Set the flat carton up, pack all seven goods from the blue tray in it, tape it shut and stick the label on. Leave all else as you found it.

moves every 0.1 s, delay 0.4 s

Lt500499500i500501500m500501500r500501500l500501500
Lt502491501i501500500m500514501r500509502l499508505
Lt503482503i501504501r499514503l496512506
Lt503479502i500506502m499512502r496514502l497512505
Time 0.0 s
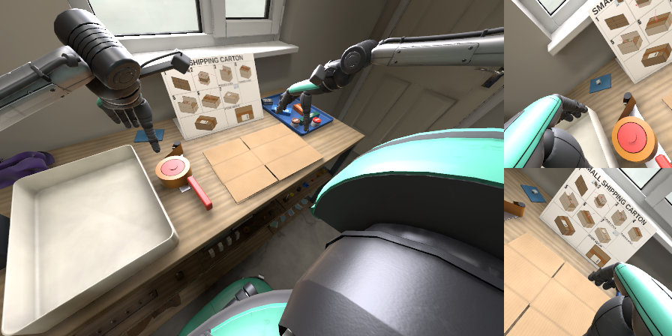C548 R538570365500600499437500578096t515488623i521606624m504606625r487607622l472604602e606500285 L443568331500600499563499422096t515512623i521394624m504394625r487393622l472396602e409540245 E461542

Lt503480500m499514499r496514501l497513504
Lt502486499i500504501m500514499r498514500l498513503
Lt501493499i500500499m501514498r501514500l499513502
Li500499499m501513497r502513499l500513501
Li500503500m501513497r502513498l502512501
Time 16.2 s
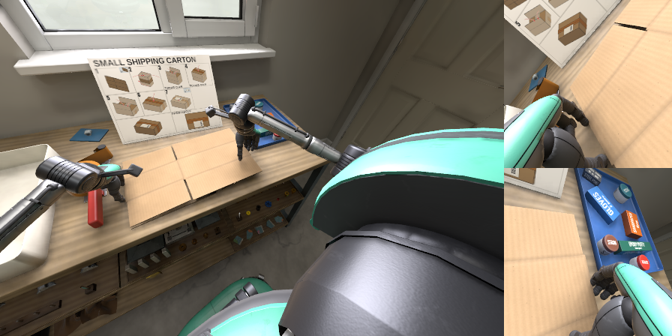C548 R502611368500597477524522595065t515509624i517595624m504585625r488585622l473584611e572571317 L408620322491599493535497406029t520482625i514417625m505460564r491463559l479463555e403572219 E461542

R506481502497501510500i503493500e515488498 L508499503i505506502
Ri502496500e507493500 Li505506502
Ri501497500 Li505508502
R498499499i501499500 Li505508501
Ri501499500 Li505508500
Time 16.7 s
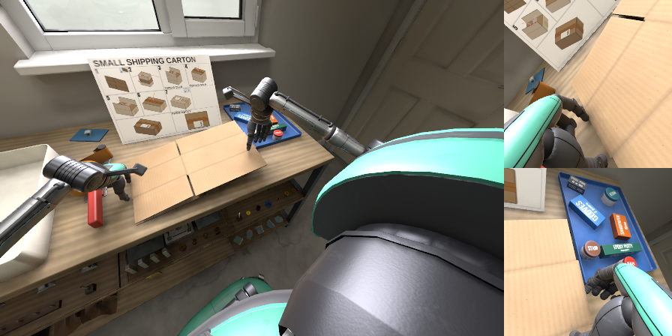C548 R509600371484596476523527594057t515509624i523577625m504585625r488585622l473584611e583563315 L411620324492599494534497406031t520482625i519413625m505460564r491463559l479463555e404572220 E461542

Ri500499500 Li505503499
Li504496499
Ri500497499 Li502494498
R497498499499499502500t500503500i500498500m500497500r500497500 L504502501500501498500t495502500i498501500m500502516r500503516l502503512
R496490498497501506500t500505500i499499500m500495500r500495500l500502499 L506501502501501496500i498501501m499479553r498483552l500493540
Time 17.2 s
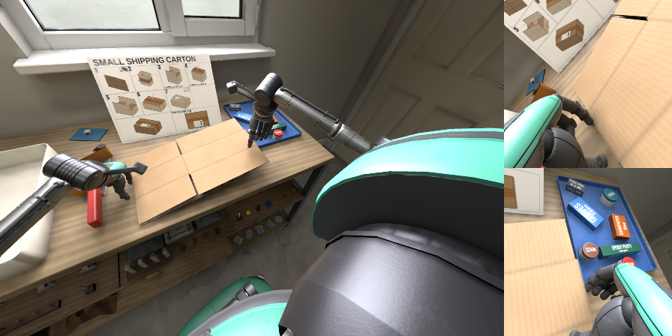C548 R509599371483596476523527593059t515509624i523582626m504585625r488585622l473584611e584562315 L411619324492599494534497406026t520482625i522422626m505460564r491463559l479463555e404572220 E461542

R495482497496502511500t500505500i500499500m500495500r500495500l500502499 L509501504502500493500m499467555r496464558l493459552
R491477496495503514500i500497500m500500499r500496500l499499499 L511499505503500489500t499501500m499466536r497462539l493459538
R487475494495504516500t500505500i501493500m500501500l499497498 L514498506504499487500i501499500m499481510r499476512l495466513
R482477492497504515500m500501500 L513495507506499483500m500489504r500487503l498488501
R478481490499503513500r500499500 L514492509508499478500i504498500r500492502l499493500
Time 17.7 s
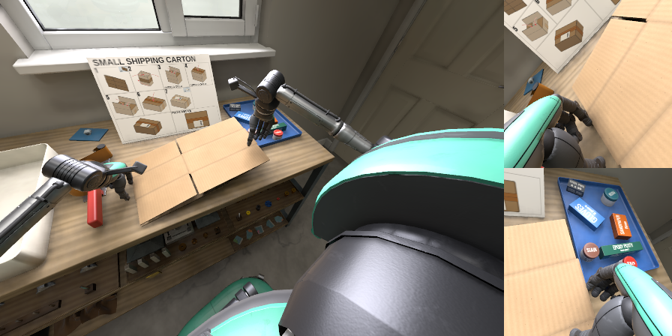C548 R508596370478594474523531592056t515513624i520586625m504581625r488582622l473583611e584562315 L412620324495600495534497406030t515484625i519422625m505455602r489460596l480464584e404573220 E461542

R475484490499503512500t500503500i503487501m501497500r500498500l500500499 L508492507508499476500i505499500
R475484491500503512500t500503499i502491500m500497500r500497500l500498500 L501495503508498477500i504499500
R474487490500502512500t500504499i501493500m500496500r500497500 L499494503508498477500i504498500
R476489491501499512500t499496500i501496500m500498500r500502500l500502500 L497491502508497477500i504498500
R481493493501492512500t499495500i501495500 L498487502508497477500
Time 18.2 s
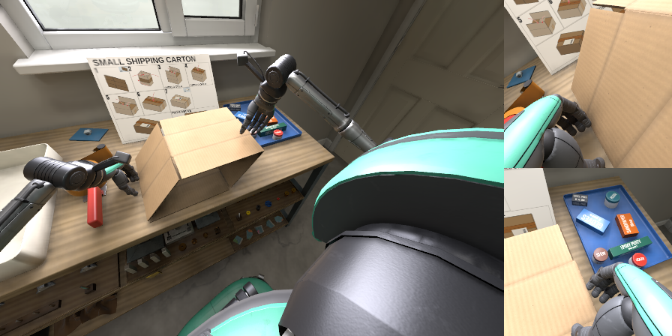C548 R500584368454585474522539589050t515518624i520585625m504582625r488579622l473580609e585563314 L417617328524597505538496408047t515484625i518423625m504423625r487422621l472420609e405575218 E461542

R487496494501485511500i501494500 L498484501507497477500i503498501
R490498496501481511500 L497482500507497477500e502504494
R490499498500480512500t498499500i501495500 L496482500508496478500i501499501
R489500498499480512500t498501500 L495483499508496478500
R489502498499481512500i501498500 L495483499507497478500
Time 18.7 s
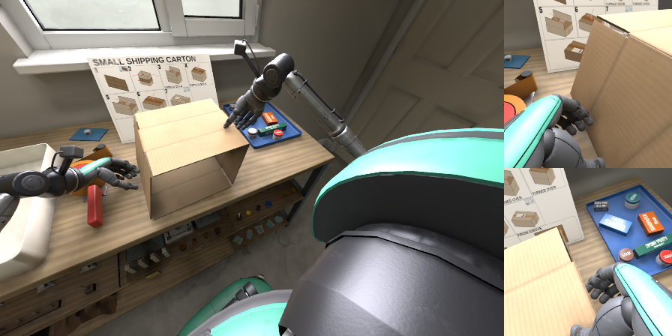C548 R488578364438573472509543590049t516515624i521580625m504578625r488579622l473581609e581568313 L418611329561577520540492409047t515485625i522422625m504422625r487421622l472419609e406579213 E461542

R492507499500487515500t499507500i500497500m500499500 L495484500507497479500i500498500
R496514500500495519500t499512499i500496499m500497499 L498486501507497480500i499499500
R500520500499501521500t499501500i500501500m500501500 L500487501506498482500
R502524500499504522500m500501500 L501488502505498484500i499500500
R501524500499505517500t492502500 L500492503504499489500
